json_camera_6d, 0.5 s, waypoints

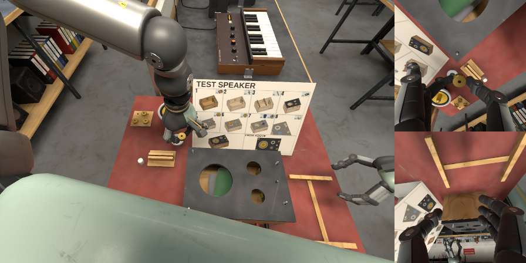R 431 146 510, -57 38 73, -12 84 -52, 70, tips 0 -45 145, 23 44 147, 0 43 147, -23 43 147. L -50 14 542, -1 53 85, -76 55 -35, 20, tips 0 19 144, 23 -85 143, 0 -19 146, -23 -77 145. Base. Camera 1474, 0 -53 -85
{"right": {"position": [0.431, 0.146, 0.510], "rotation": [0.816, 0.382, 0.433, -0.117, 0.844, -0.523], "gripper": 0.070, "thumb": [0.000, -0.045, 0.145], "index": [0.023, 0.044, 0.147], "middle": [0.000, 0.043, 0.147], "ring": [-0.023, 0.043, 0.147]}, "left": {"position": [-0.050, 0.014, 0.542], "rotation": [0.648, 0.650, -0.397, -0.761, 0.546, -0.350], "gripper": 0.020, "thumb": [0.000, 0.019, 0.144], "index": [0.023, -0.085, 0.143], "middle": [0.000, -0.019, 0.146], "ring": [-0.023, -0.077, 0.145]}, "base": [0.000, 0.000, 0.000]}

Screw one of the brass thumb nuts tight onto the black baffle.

{"right": {"position": [0.431, 0.146, 0.510], "rotation": [0.816, 0.382, 0.433, -0.117, 0.844, -0.523], "gripper": 0.071, "thumb": [0.000, -0.045, 0.145], "index": [0.023, 0.043, 0.147], "middle": [0.000, 0.043, 0.147], "ring": [-0.023, 0.044, 0.147]}, "left": {"position": [-0.015, 0.041, 0.539], "rotation": [0.620, 0.666, -0.414, -0.785, 0.522, -0.335], "gripper": 0.005, "thumb": [0.000, -0.001, 0.136], "index": [0.023, -0.089, 0.139], "middle": [0.000, 0.011, 0.131], "ring": [-0.023, -0.077, 0.145]}, "base": [0.000, 0.000, 0.000]}
